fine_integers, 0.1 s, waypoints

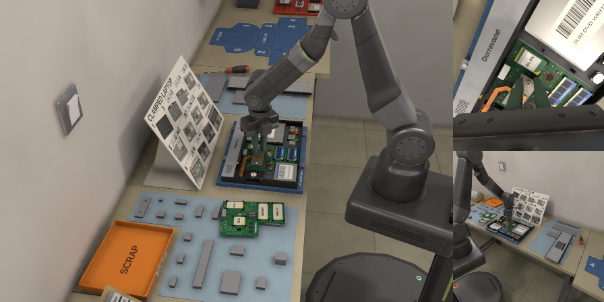R 479 54 847, 0 0 -100, -55 -84 0, 17. Base. Camera -28 1139 1744, 40 -69 -60, -87 -48 -2
47888,5381,84703,-30096,9007,79,1667,0,0,0

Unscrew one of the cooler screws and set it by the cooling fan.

47874,5405,84718,-27068,16056,-9,1667,-5,25,0
